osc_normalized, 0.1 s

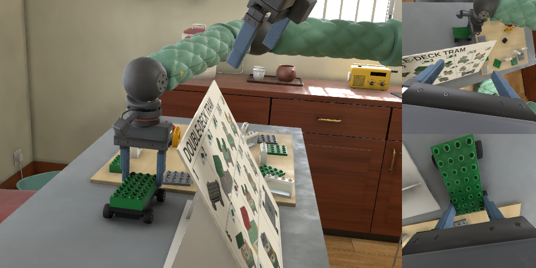R 949 111 51, 1 0 -100, 94 -33 1, 63. L 788 305 349, 26 -43 -87, -67 -73 16, 110. Base. Camera 997 1031 440, -17 -94 -30, -99 16 5

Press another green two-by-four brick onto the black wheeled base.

[0.004, 0.000, 0.031, 0.000, 0.000, 0.000, 0.08, 0.006, 0.001, -0.004, 0.000, 0.000, 0.000, -1.00, 0.000, 0.000, 0.000]
